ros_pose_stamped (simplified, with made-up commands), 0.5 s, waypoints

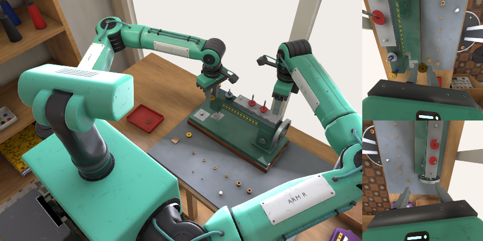R 650 -145 355, 0 0 -100, 97 23 0, 68. L 578 90 295, 0 1 -100, -98 18 0, 23. Base. Camera -33 -382 1068, 44 47 -76, 68 -73 -6
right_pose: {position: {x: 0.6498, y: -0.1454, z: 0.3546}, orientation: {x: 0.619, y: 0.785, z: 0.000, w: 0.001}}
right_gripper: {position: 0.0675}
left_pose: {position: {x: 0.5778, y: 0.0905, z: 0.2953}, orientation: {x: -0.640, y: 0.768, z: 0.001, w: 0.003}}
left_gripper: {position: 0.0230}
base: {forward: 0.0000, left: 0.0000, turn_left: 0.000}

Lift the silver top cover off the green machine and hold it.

right_pose: {position: {x: 0.6824, y: -0.0532, z: 0.3274}, orientation: {x: 0.697, y: 0.717, z: 0.001, w: 0.001}}
left_pose: {position: {x: 0.5357, y: 0.1191, z: 0.1872}, orientation: {x: -0.479, y: 0.878, z: 0.005, w: -0.003}}
left_gripper: {position: 0.0000}
base: {forward: 0.0001, left: -0.0001, turn_left: 0.000}
